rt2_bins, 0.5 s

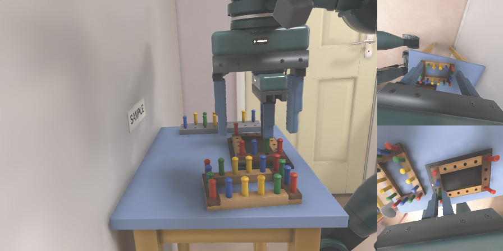R 346 -27 815, 0 0 -100, 0 -100 0, 11. L 399 168 891, 0 1 -100, 100 0 0, 80. Base. Camera 456 524 1001, 9 -95 -29, -99 -7 -7

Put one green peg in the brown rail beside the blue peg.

0 128 128 122 128 128 128 255 128 128 128 128 128 128 69 128 128 128
